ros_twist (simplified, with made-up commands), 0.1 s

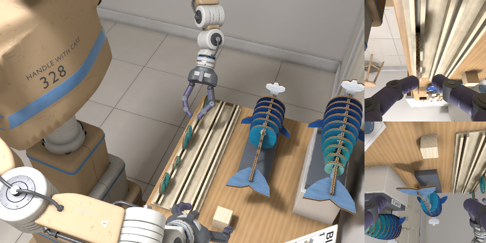R 543 -159 209, 11 74 -67, -99 15 0, 89, tips 0 -53 146, 0 53 146. L 355 221 112, 10 -70 -71, 99 13 1, 14, tips 0 16 146, 0 -15 146. Base. Camera 678 -601 1007, -28 63 -73, 91 41 0

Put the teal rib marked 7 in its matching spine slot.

right_twist: {linear: {x: 0.000, y: 0.000, z: 0.000}, angular: {x: 0.00, y: 0.00, z: 0.00}}
right_gripper: {position: 0.089}
right_thumb: {thumb_x: 0.000, thumb_y: 0.000, thumb_z: 0.000}
right_index: {index_x: 0.000, index_y: 0.000, index_z: 0.000}
left_twist: {linear: {x: -0.020, y: -0.002, z: -0.015}, angular: {x: 0.05, y: -0.03, z: -0.21}}
left_gripper: {position: 0.015}
left_thumb: {thumb_x: 0.000, thumb_y: 0.000, thumb_z: 0.000}
left_index: {index_x: 0.000, index_y: 0.000, index_z: 0.000}
cmd_vel: {linear: {x: 0.000, y: 0.000}, angular: {z: 0.00}}
